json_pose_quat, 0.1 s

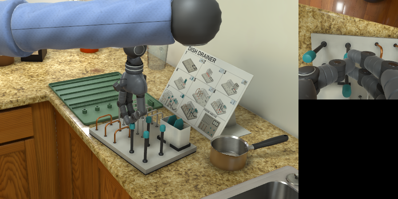R 522 -414 162, 0 1 -100, 23 97 1, 0, tips 0 0 171, 15 8 178, -15 7 178. Base. Camera -488 -1189 839, 74 52 -43, 59 -81 4
{"arm": {"position": [0.522, -0.414, 0.162], "rotation": [0.002, 0.115, 0.993, 0.003], "gripper": 0.000, "thumb": [0.000, 0.000, 0.171], "index": [0.015, 0.008, 0.178], "middle": [-0.015, 0.007, 0.178]}, "base": [0.000, 0.000, 0.000]}

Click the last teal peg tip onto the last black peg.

{"arm": {"position": [0.523, -0.413, 0.171], "rotation": [-0.001, 0.115, 0.993, 0.001], "thumb": [0.000, -0.001, 0.173], "index": [0.015, 0.002, 0.175], "middle": [-0.015, 0.001, 0.175]}}
